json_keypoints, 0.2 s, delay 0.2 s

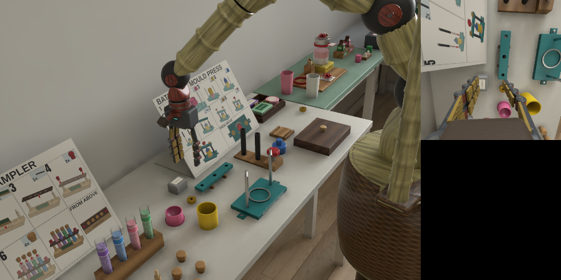R 568 348 121, -1 -1 -100, -97 -25 1, 60. Base. Camera -325 990 820, 66 -55 -51, -67 -74 -8
{"arm": {"points": [569.2, 349.4, 241.0, 607.0, 357.7, 120.6, 529.9, 337.8, 121.4]}, "base": [0.0, 0.0, 0.000]}

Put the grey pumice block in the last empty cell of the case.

{"arm": {"points": [594.1, 364.9, 214.0, 633.4, 372.3, 94.1, 555.4, 356.7, 93.9]}, "base": [0.1, -0.1, 0.000]}
